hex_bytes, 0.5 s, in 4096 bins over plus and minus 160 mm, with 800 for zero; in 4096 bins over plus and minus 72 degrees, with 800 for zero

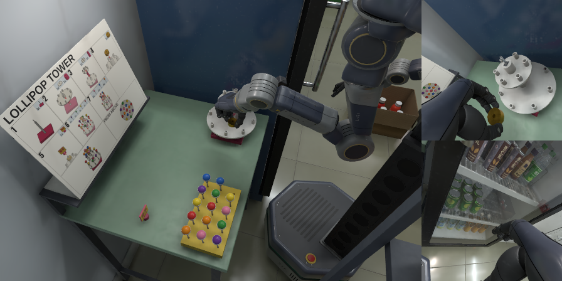R 551 842 885, 0 100 0, -66 0 75, 96, tips 15 -12 123, 21 106 124, 4 106 125, -13 107 122, -28 104 102. L 61 678 631, 0 100 0, 60 0 -80, 23, tips 15 -26 125, 24 -64 125, 6 -64 125, -10 -42 56, -22 -42 51. Base. Camera 1652, -1 78 63, 100 1 0

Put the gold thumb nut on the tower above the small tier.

800800800800800800000800800800800800800800800800800800800800800800B364395B47FC7FE54EE95800800800800800800800800800800800800800800800800800800
